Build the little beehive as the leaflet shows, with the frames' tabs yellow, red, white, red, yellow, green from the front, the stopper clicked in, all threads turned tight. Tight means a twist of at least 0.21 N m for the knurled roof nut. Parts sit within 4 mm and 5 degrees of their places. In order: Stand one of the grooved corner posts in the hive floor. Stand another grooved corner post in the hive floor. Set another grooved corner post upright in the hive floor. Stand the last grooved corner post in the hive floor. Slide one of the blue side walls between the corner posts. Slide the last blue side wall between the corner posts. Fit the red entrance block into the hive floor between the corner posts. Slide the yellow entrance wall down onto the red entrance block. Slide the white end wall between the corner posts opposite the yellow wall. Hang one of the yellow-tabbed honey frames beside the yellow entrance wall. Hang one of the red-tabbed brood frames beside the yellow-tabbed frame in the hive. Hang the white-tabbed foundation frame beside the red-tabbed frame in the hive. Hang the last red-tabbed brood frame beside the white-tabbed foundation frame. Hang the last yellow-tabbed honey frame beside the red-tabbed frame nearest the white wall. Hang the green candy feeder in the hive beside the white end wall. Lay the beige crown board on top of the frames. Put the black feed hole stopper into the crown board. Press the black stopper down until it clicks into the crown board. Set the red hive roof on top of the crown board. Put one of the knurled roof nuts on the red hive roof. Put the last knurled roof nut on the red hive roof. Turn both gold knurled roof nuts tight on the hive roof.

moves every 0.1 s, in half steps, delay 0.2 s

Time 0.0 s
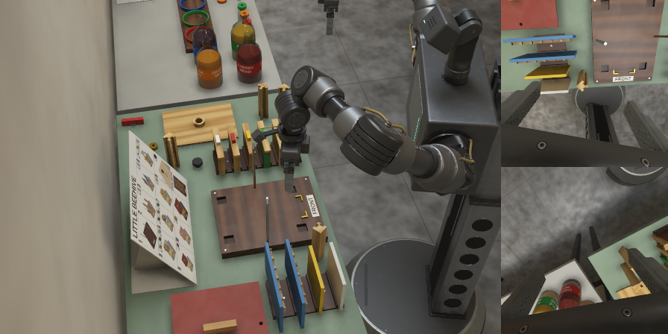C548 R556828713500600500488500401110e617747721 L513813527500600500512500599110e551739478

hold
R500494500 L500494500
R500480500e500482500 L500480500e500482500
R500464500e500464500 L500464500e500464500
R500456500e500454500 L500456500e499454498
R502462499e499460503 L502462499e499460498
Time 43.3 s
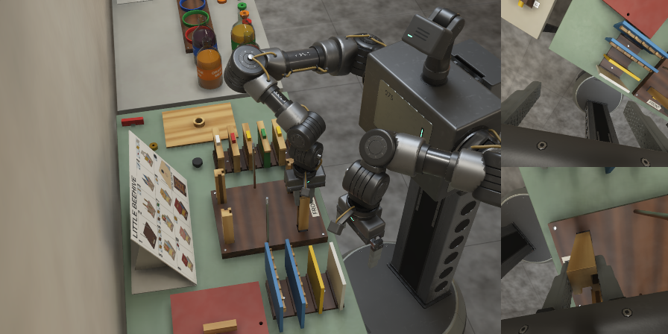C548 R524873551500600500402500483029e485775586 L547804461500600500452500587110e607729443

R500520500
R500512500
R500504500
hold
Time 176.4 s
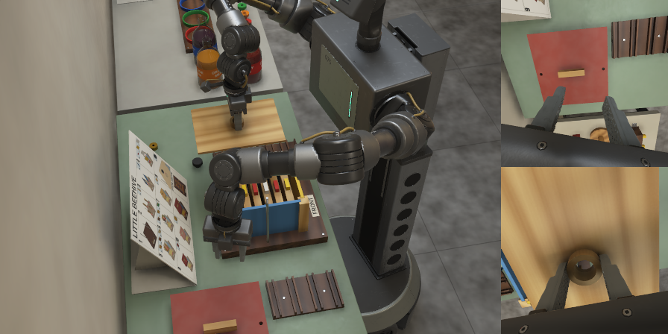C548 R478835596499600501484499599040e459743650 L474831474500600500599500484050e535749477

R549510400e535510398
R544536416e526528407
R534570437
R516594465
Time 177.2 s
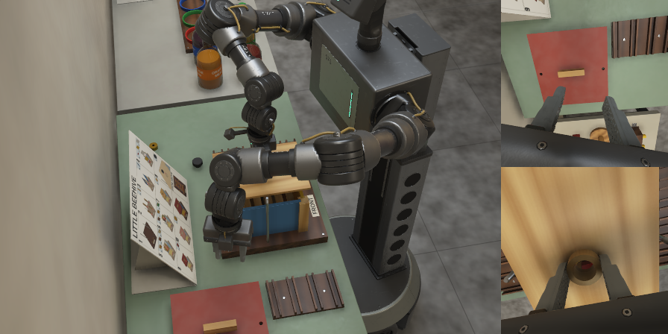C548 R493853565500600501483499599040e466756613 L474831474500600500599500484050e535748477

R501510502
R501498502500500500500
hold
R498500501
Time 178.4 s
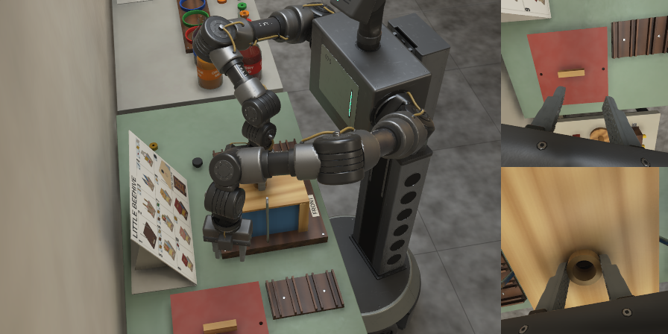C548 R493867566500600500484500599040e464767610 L474831474500600500599500484050e535748477

R500500500500500500520
hold
hold
hold
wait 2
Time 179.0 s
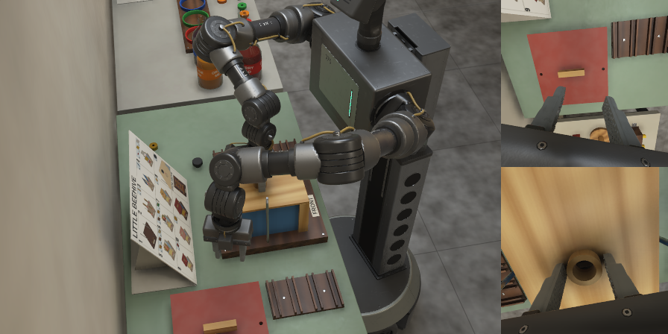C548 R493867566500600500484500599060e464767610 L474831474500600500599500484050e535748477

R499486503
R497464504
R488438512
R476422529
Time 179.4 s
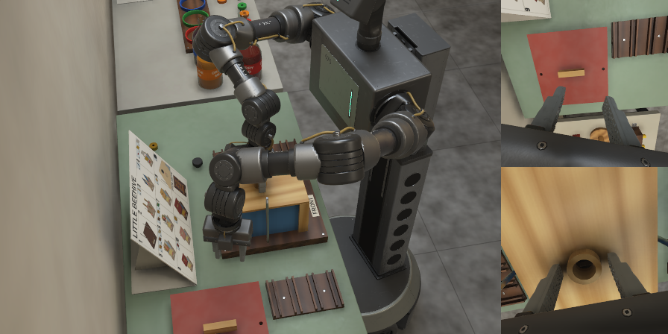C548 R492865566500600500484500599060e464766611 L474831474500600500599500484050e535748477

R460418546
R448426561
R437450571
R431482578
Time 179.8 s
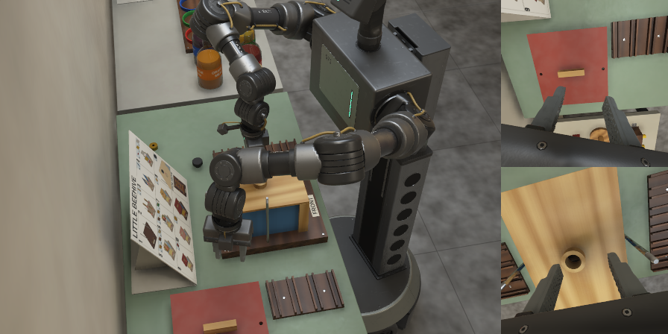C548 R485848574499600500484500599060e461753625 L474831474500600500599500484050e535748477

R431518578
R439550570500498500500e467532569
R442570564
R445578560
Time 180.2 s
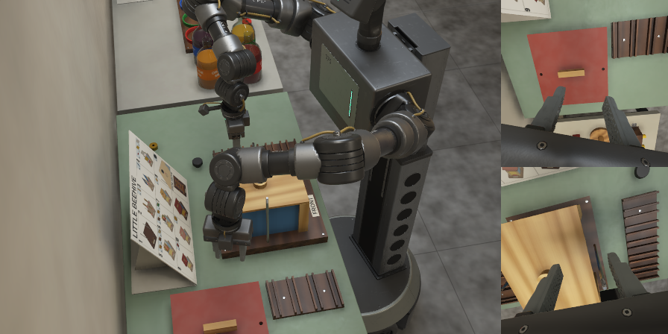C548 R473848588500600500484500599060e456753639 L474831474500600500599500484050e535748477

R448578561
R448578561
R446578562500500500500
R445576560e485552552
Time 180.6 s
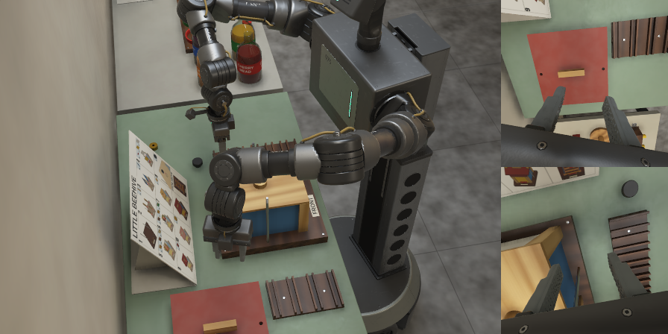C548 R462864600500600500483500599060e449764651 L474831474500600500599500484050e535748477

R447576559
R447576559
R448576561e494566556
R447574559e497568557
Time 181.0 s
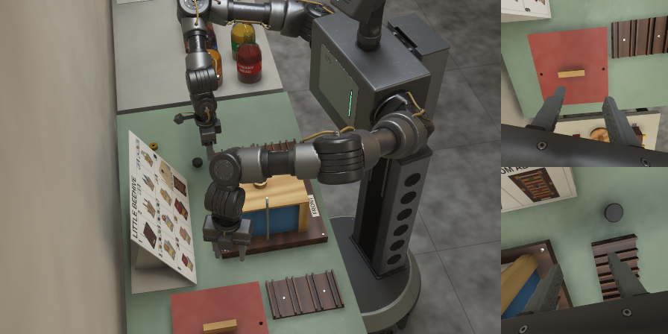C548 R451880613501600500483500599060e446775663 L474831474500600500599500484050e535748477

R456564551
R466550539
R480530523
R491512509
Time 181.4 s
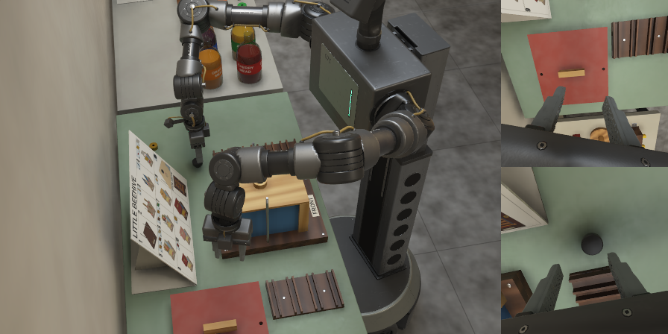C548 R440895625501600500483500599060e445790674 L473831475500600500599500484050e535748477

hold
hold
hold
R501518502
R503536501500498500500
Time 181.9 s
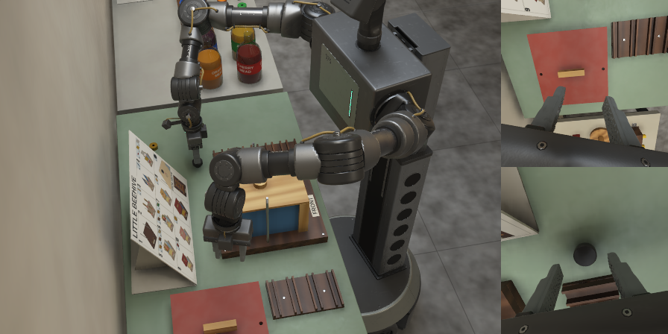C548 R438897626500600500483500599060e445791675 L474831474500600500599500484050e535748477

R503542501e501538497
R500534500e503540505
R501522502e502528504
R501510502e501514502
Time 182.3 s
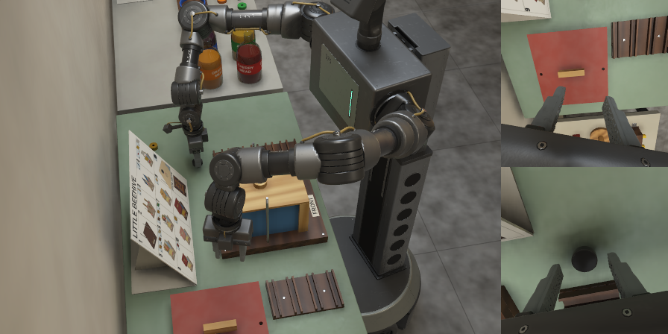C548 R439904626500600500482500598060e445798675 L474831474500600500599500484050e535748477

R502504499
hold
hold
R500498500500500500460
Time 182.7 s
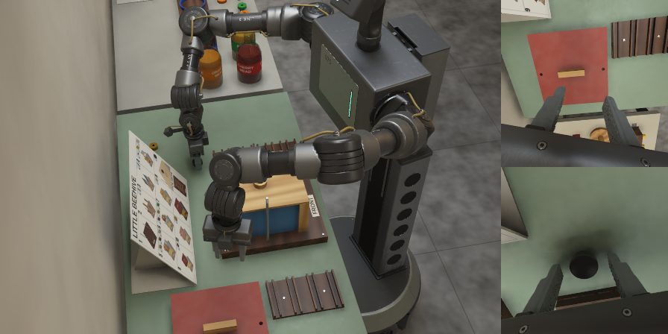C548 R439906627500600500482500598060e446800675 L474831474500600500599500484050e535749477

R500498500500500500460
R500500500500500500460
R500500500500500500460
R500500500500500500460
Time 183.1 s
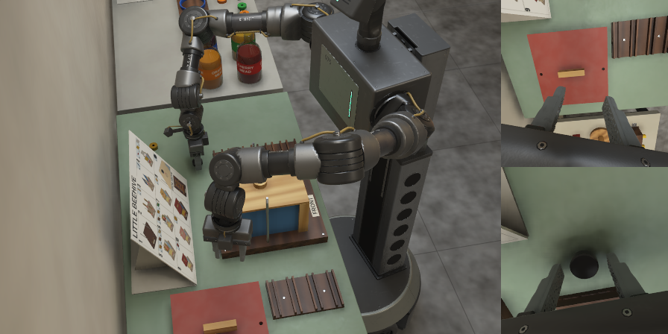C548 R439906627500600500482500598050e446800675 L474831474500600500599500484050e535749477

R500500500500500500490
R500500500500500500490
R500500500500500500490
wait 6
R501500502
hold
hold
hold
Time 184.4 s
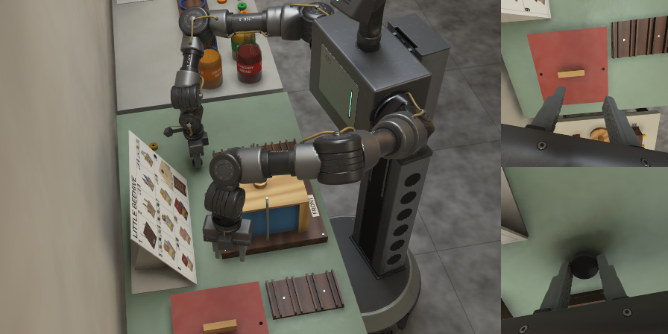C548 R439906627500600500482500598034e446800675 L474831474500600500599500484050e535749477

R505478496
R512452488
R527430469
R542424453
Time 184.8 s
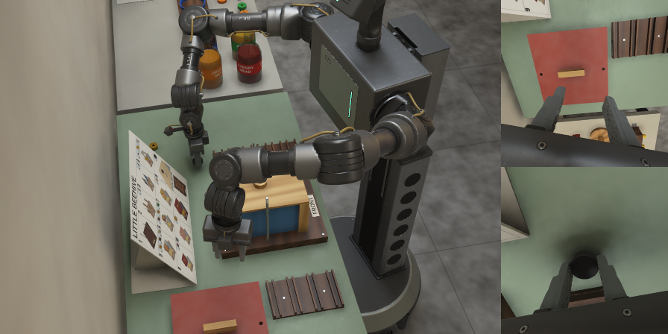C548 R439903626500600500482500598034e446799675 L474831474500600500599500484050e535749477

R550420442
R553420441
R554418438e500442442
R554420438e504440436
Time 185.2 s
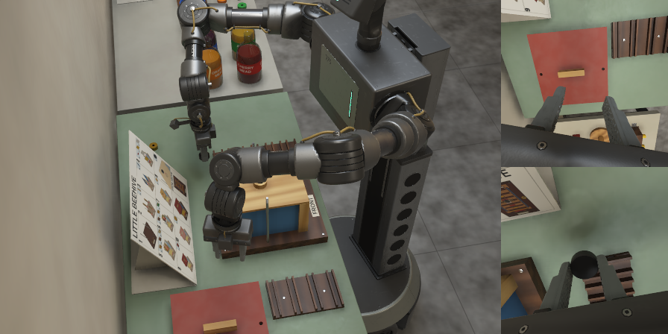C548 R448887616500600500482500598034e445790671 L474831474500600500599500484050e535749477

R555420440
R555420440
R552420439e523418433
R554422438e528418430
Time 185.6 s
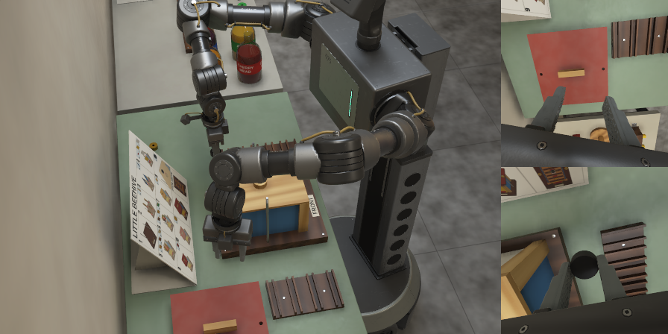C548 R459871604500600500482500598034e445778659 L474831474500600500599500484050e535748477

R559430433e530434430
R565446428
R570468421
R572488416
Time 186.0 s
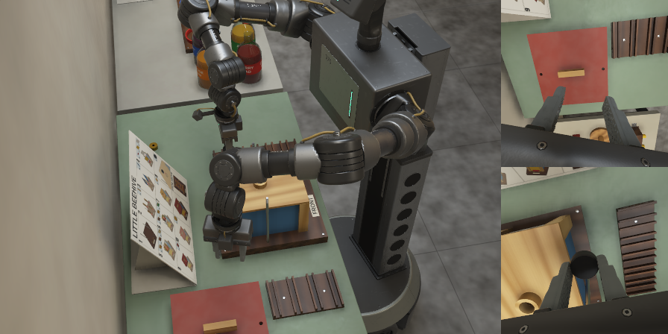C548 R471856591500600500482500598034e450763645 L474831474500600500599500484050e535748477

R574500415
R570504421
R558504436
R541502456e529500450
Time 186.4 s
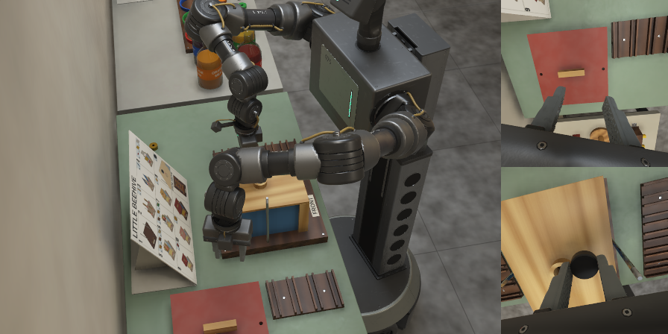C548 R487853572500600500482500598034e460761621 L474831474500600500599500484050e535748477

R520500477
R505500493
hold
hold
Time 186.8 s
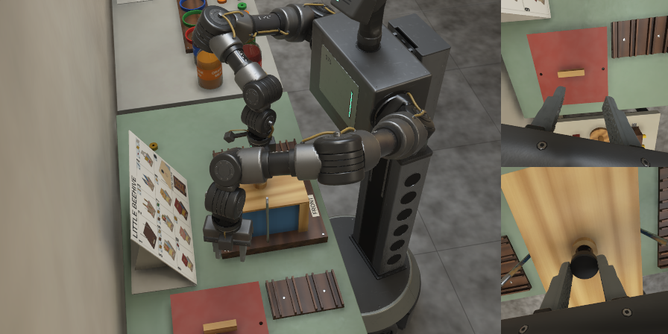C548 R493853565500600500482500598034e464761614 L474831474500600500599500484050e535749477

R501514502
R501528502
R500532500
R500526500
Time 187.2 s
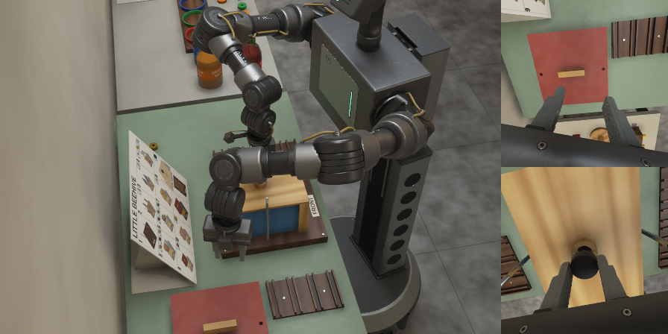C548 R493856566500600500482500598034e463763614 L474831474500600500599500484050e535749477

R500524500
R501520502
R500512500
hold
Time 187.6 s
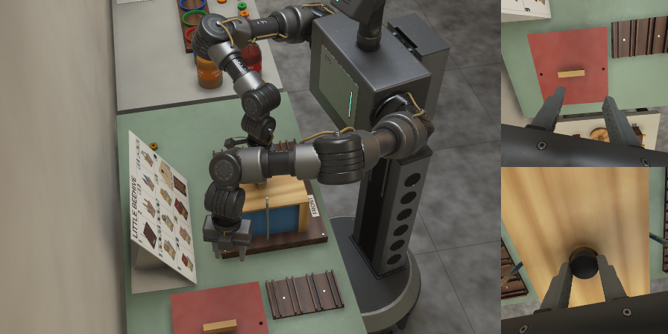C548 R493861566500600500482500598034e463767613 L474831474500600500599500484050e535748477

hold
hold
R500506500500500500517
hold
hold
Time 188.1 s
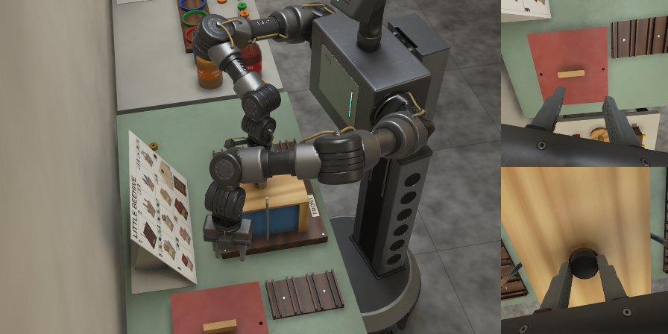C548 R493861566500600500482500598034e463767613 L474831474500600500599500484050e535749477

hold
R501494502
R501484502
R500476500
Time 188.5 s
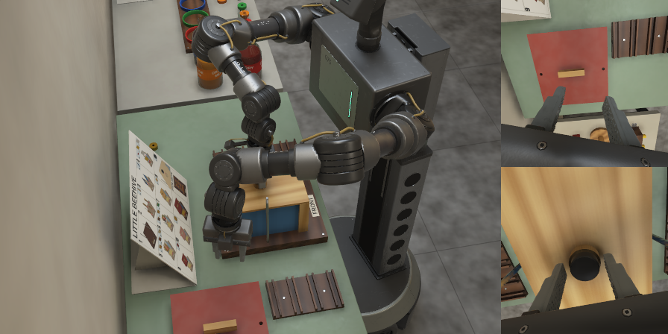C548 R493862566500600500482500598051e463768612 L474831474500600500599500484050e535749477

R500476500
R500484500
R500492500
hold
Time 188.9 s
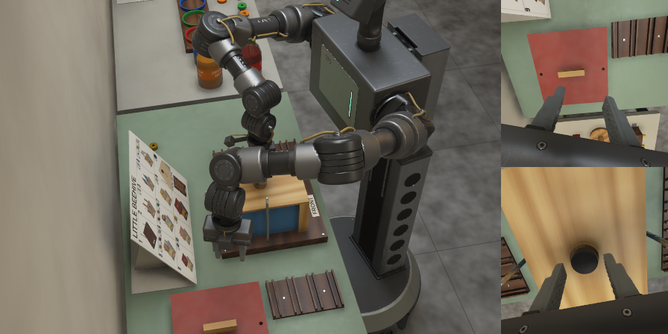C548 R493858566500600500482500598051e463765613 L474831474500600500599500484050e535748477

hold
R500500500500500500460
R501500502500500500460
R501500502500500500460
R500500500500500500468
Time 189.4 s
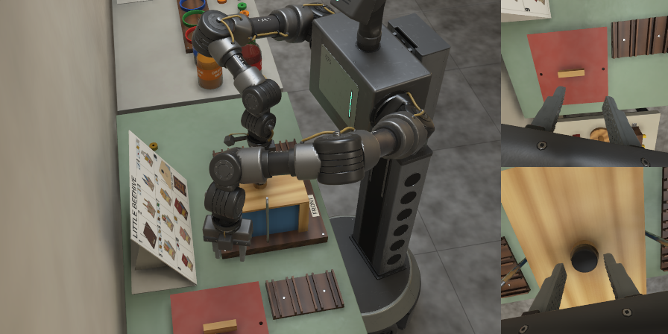C548 R493857566500600500482500598039e463764614 L474831474500600500599500484050e535749477

hold
hold
R501504502
R501512502
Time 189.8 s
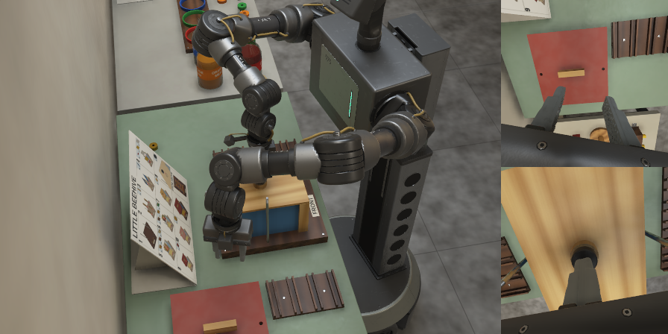C548 R493857566500600500482500598000e463764613 L474831474500600500599500484050e535749477

R500520500
R500522500
R500522500
R500532500
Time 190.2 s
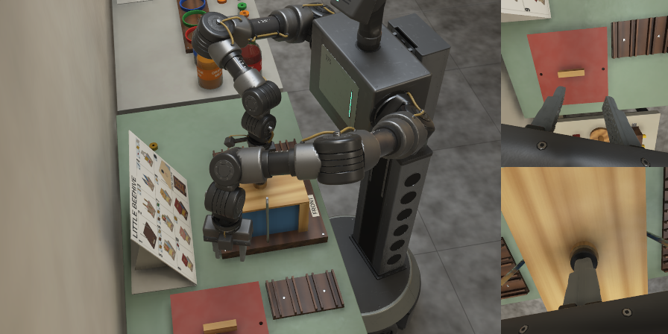C548 R493859566500600500482500598000e463766613 L474831474500600500599500484050e535748477

R500534500
R500534500
hold
hold
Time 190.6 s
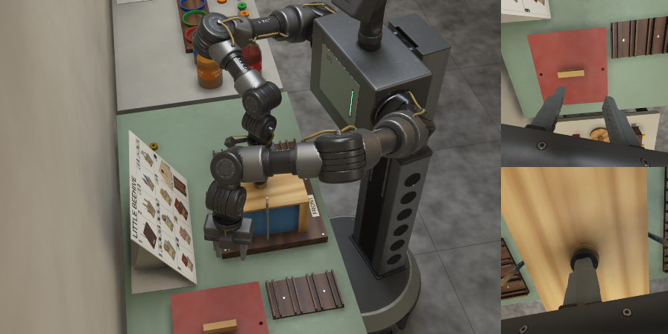C548 R493860566499600499482500598000e463766613 L474831475500600500599500484050e535748477

hold
R500530500 L496504495
R497512504 L493514495500508500500
R493490508502496499540 L491528491500518500500
R472468525502486499540e491464536 L490544489500528500500
R453448541500478500540 L488552490500534500500
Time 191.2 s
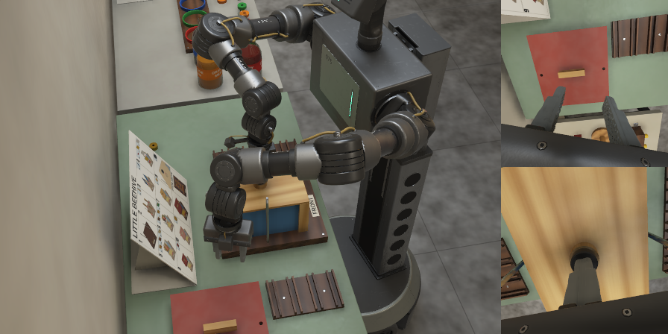C548 R492859566500600500481500598000e462766614 L473834474500600500598500478050e534750477

R435450558498470501540 L491558491500538500500e481542489
R428462566500464500537 L488560490500538500500e482552486
R424472568500462500500 L489562487500540500500e484554486
R425474566500464500500 L487564486500540500500e484552490
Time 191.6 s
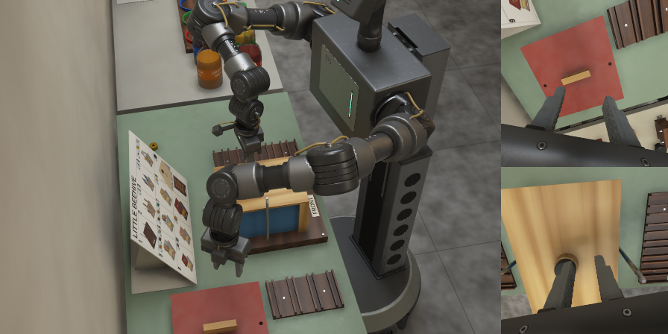C548 R480850577500600500462500592042e458757629 L471845472500600500589500454050e531758475

R423472566500464500500 L488562486500540500500e484548494
R422472569502462499500 L489562487500538500500e484544499
R425474570502462499500 L488558488499538503500e485550496
R424472568500462500500 L489562487500540500500e486552498
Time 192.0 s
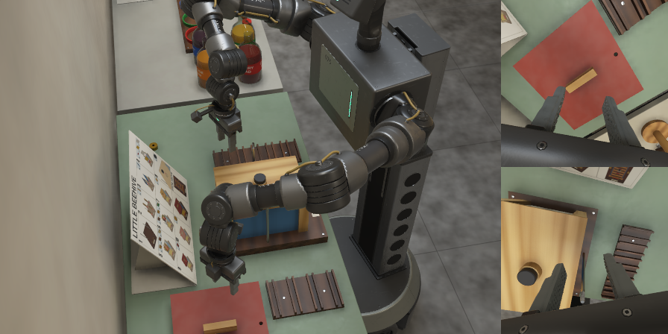C548 R465844590500600500439500579050e454753647 L469858469501600500572500431050e527768474

R423472566500462500500 L489564487500540500500e485554501
R423474566501462502500 L488564486500540500500e483548506
R424474568501464502500 L487560486501538502500e485552505
R424472568500464500500 L488558488500538500500e483552506
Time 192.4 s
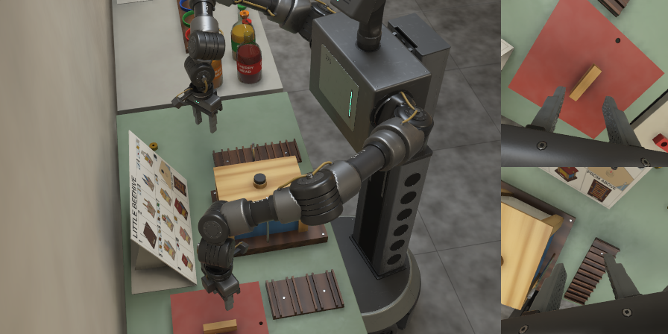C548 R449839604500600500420500560050e454750663 L466871466500600500550500413050e523779475

R427474565500464500500 L490560489498538501500e484552512
R432476560501466502500 L489558487498536501500e483548515
R446480549501472502500 L490546489500530500500
R461486535500480500500 L494532492500520500500
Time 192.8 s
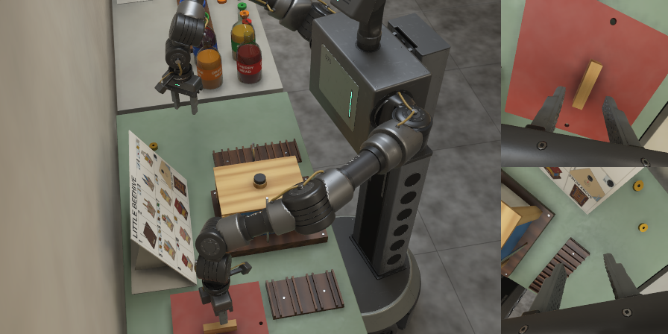C548 R434833618500600500408500539050e456747673 L464883463500600500525500403050e519789477

R480492519 L498516496501512502500
R494496505501496502500
hold
hold
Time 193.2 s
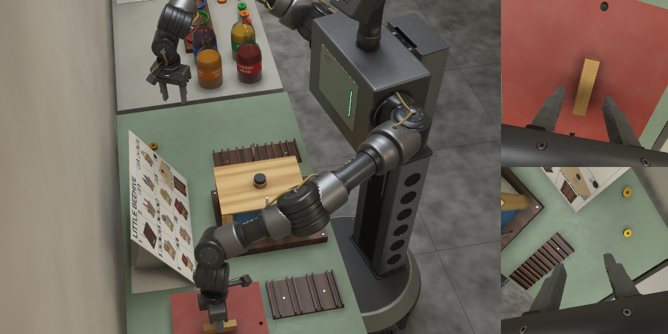C548 R428832622501600500405501530050e457747675 L463887462500600500515500401050e518793479

R500500500
hold
hold
R500500500
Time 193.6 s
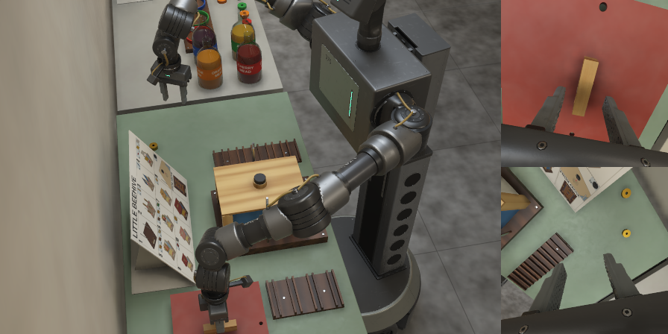C548 R428831622500600500405500530050e457746675 L463887462500600500515500401050e518792479

R500500500
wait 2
L501522502
L501542502498498501500
L501554502
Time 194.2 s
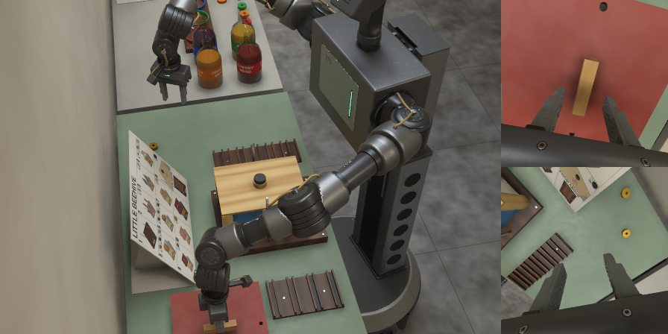C548 R428831622500600500405500530050e457746675 L463887462500600500515500401050e518792479

R500500500 L499546498e493546512
L500534500e494538510
L502518499e497520504
L500506500500500500500e496506502
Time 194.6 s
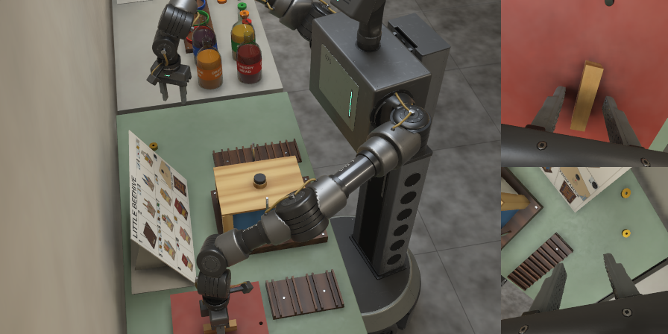C548 R428831622500600500405500530050e457746675 L463896462500600500516500401050e517800481

hold
hold
L500498500500500500460
L500498500500500500460
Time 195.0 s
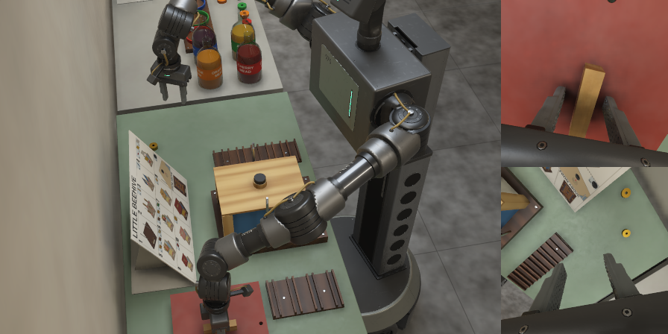C548 R428832622500600500405500530050e457746675 L463899462500600500516500401050e517803482

L501500502500500500460
L501500502500500500463
hold
hold
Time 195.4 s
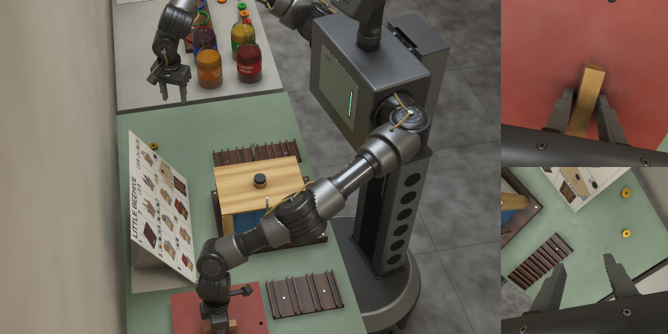C548 R428831622500600500405500530050e457746675 L463899462500600500516500401023e517802482

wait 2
L501476502
L503452505500498500500
L504422518500492500500
L511404532500484500500
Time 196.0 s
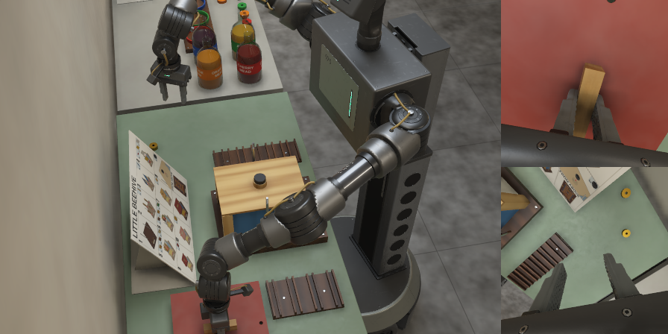C548 R428832622500600500405500530050e457746675 L463897463500600500516500401020e518799480

L512396548500480500500
L516400555500478500500
L516404559500476500500e523436484
L517404558500474500500e520418495
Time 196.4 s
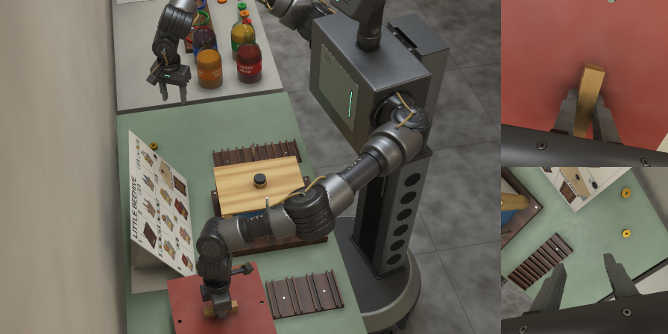C548 R428831622500600500405500530050e457746675 L465878470500600499527499404020e523786474

L518404560502474499500e515416504
L519402562502474499500e514412511
L518404560502476499500e514418515
L517406558500476500500e514418520
